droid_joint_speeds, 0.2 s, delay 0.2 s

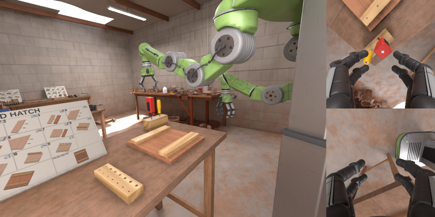R joints -10 -26 84 55 120 148 -49, 461 -130 73, 0 0 -100, -100 2 0, 63, tips 19 -39 146, 18 40 146, -18 39 146, -18 -39 146. L joints 17 58 45 13 117 155 -8, 652 354 281, 2 -5 -100, 28 96 -4, 52, tips 18 34 147, 18 -34 147, -18 -34 146, -18 34 147. Torso joints 684. Base. Camera -342 621 364, 92 -33 -21, -35 -94 -6

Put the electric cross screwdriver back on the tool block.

[0.00, -0.01, 0.00, 0.01, 0.00, 0.00, 0.00, 0.50, 0.000, 0.000, 0.000, 0.000, 0.000, 0.000, 0.000, 0.000, 0.000, 0.000, 0.000, 0.000, 0.00, 0.01, 0.00, -0.01, 0.00, 0.00, 0.00, 0.59, 0.000, 0.000, 0.000, 0.000, 0.000, 0.000, 0.000, 0.000, 0.000, 0.000, 0.000, 0.000, 0.001, 0.000, 0.000, 0.00]
